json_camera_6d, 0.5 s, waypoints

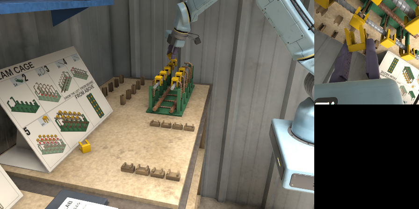R 68 -213 1141, -26 79 56, 46 61 -65, 25. Base. Camera 468, 0 -92 -39
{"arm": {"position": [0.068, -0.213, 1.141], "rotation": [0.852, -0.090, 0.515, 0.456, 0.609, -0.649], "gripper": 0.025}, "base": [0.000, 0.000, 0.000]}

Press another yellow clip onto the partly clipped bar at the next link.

{"arm": {"position": [0.126, -0.221, 1.208], "rotation": [0.779, 0.601, 0.177, -0.165, 0.470, -0.867], "gripper": 0.000}, "base": [0.000, 0.000, 0.000]}
